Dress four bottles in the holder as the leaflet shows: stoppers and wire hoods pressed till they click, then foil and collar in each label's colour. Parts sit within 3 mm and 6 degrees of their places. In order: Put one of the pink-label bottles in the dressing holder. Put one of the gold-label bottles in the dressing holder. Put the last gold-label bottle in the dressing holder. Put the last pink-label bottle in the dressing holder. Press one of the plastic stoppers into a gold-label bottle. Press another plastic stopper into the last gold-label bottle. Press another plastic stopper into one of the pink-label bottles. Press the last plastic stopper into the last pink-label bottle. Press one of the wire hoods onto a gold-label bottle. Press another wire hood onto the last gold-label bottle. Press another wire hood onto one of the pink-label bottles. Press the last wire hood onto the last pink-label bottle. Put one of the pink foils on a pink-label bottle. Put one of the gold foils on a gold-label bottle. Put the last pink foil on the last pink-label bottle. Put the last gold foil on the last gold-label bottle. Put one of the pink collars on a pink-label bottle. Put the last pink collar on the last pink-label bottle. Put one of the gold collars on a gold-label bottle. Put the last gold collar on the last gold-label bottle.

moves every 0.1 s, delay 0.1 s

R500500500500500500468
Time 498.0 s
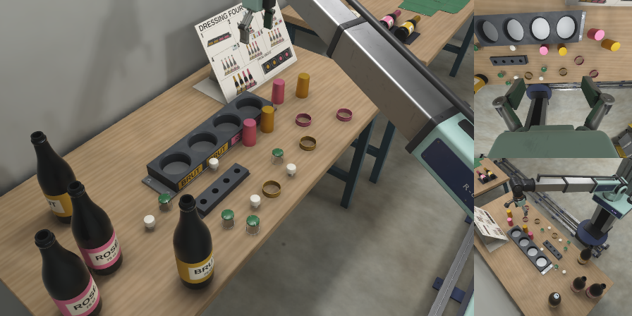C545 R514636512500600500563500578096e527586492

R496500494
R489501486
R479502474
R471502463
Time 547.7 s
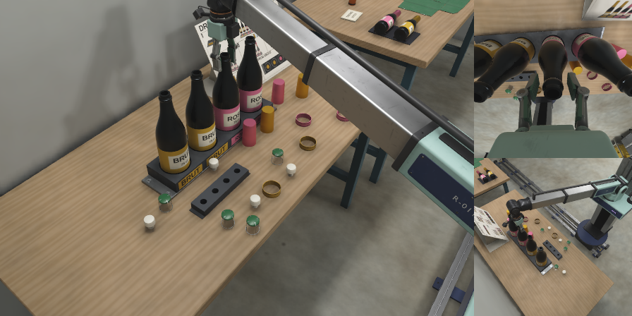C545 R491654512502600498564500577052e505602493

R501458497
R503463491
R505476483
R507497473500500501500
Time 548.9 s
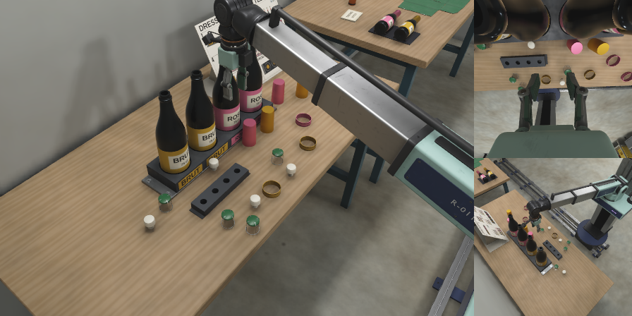C545 R500665479501600499563500577049e516612462

R512542453
R512542453
R512542453
R513543454500499500500
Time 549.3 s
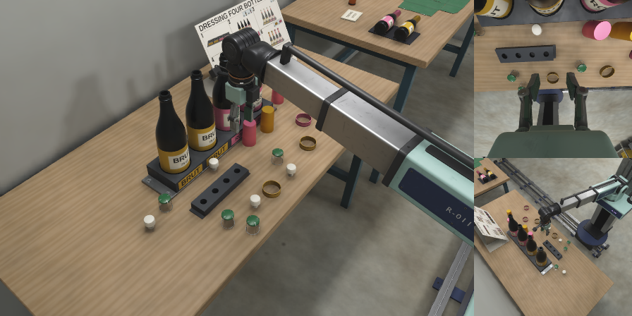C545 R504680463501600500563500577049e521625445

R513542453
R513542453
R513542454500500501500
R512540456
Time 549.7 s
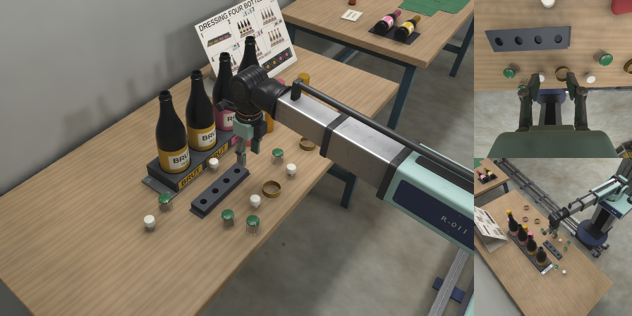C545 R509695447501600500563500578049e527638430

R511536461
R508528469
R506519478
R504511488
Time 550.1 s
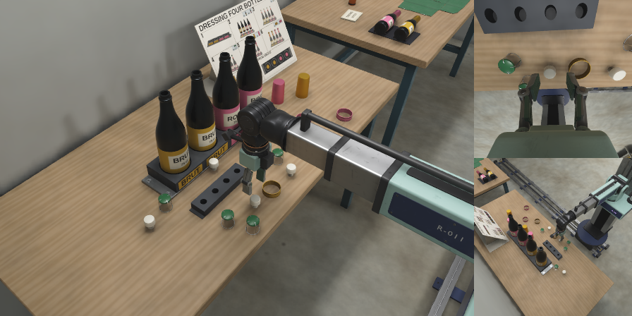C545 R512706435500600500563500578049e531648418

hold
hold
hold
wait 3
R500510499
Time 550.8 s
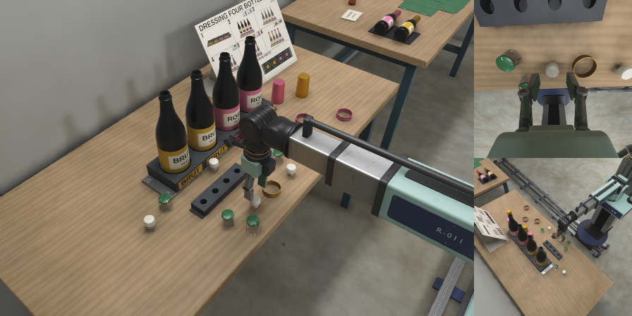C545 R513707434500600500563500578049e531649417

R500520499
R500526499
R500523500
R500515500
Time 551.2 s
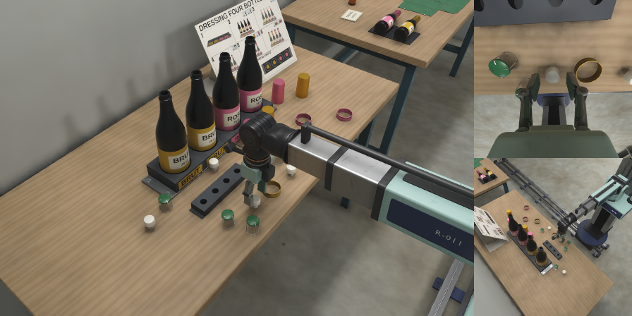C545 R512714433500600500563500578049e531655417

hold
hold
R500500500500499500469
hold
hold
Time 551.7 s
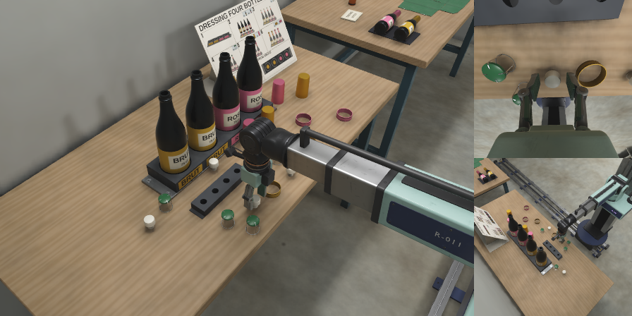C545 R513716433500600500562500578049e531656417

hold
hold
hold
hold
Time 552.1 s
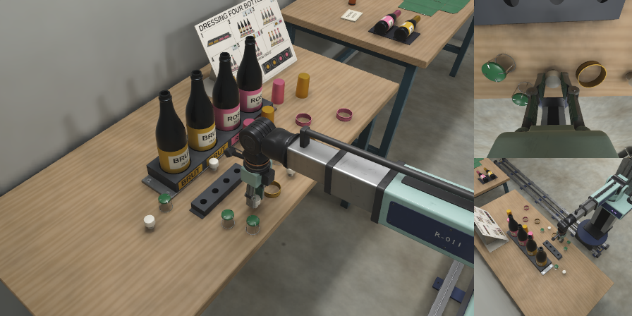C545 R513716433500600500562500578028e531656417

hold
R499489500
R499477500
R497460501
R496449502
R491442505
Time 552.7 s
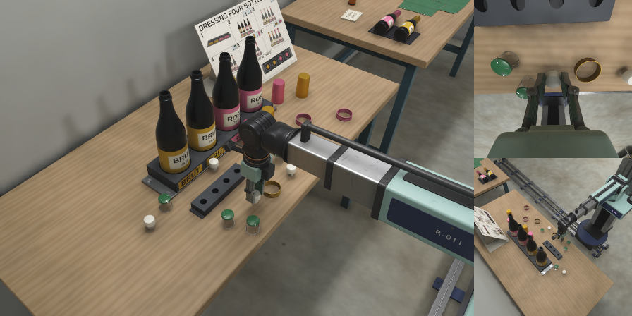C545 R512707434500600500562500578028e531647418

R487439507
R481439510
R477441513
R472444516
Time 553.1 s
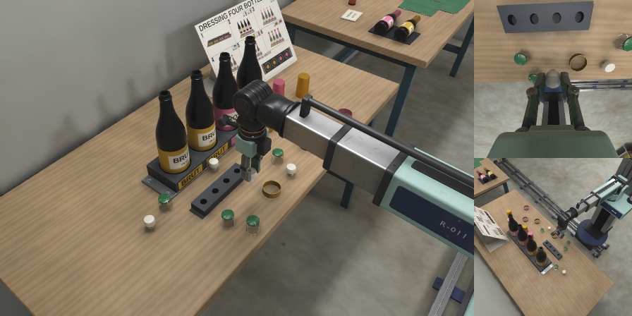C545 R507686436500600500562500578028e525629421

R468447518
R463450520
R459453522
R456457524
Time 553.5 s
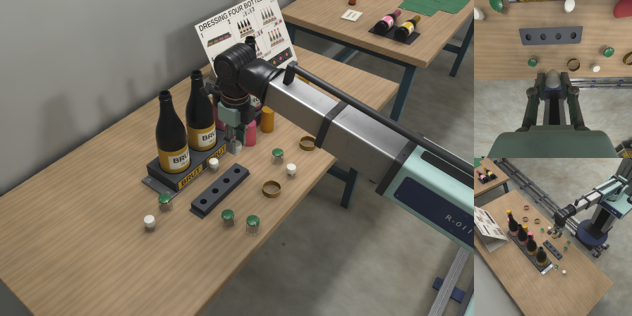C545 R496667442500600500562500578028e513613428

R455459524
R454462525
R453462525
R453462525
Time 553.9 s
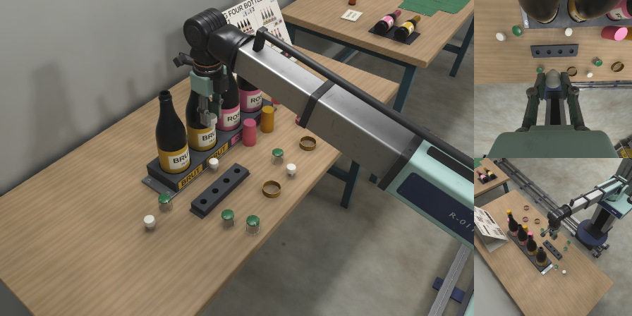C545 R480653451500600500562500578028e497600437

R454462525
R456463524
R458467523
R464476519
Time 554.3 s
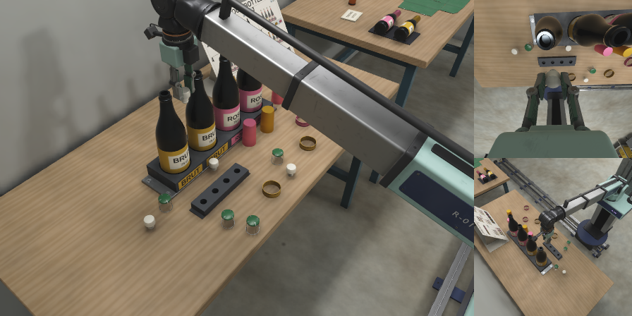C545 R464640460500600500562500578028e481588446

R472486515
R482501509
R490510505
R496511502
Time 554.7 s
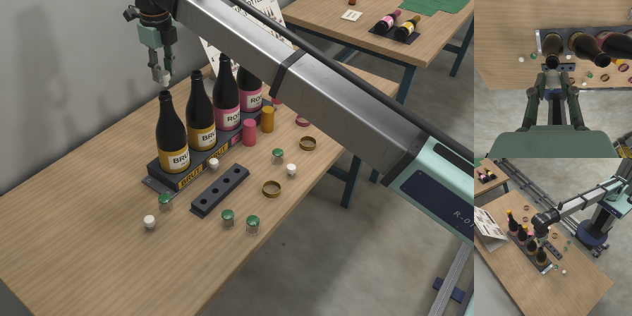C545 R455636465500600500562500578028e474586450

hold
hold
hold
hold
hold
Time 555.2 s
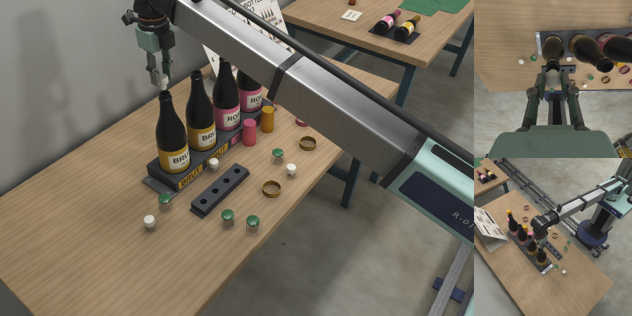C545 R454638465500600500562500578028e473588451

hold
R501509500
R501518500500501500500
R501524500
R500525500
R500521500
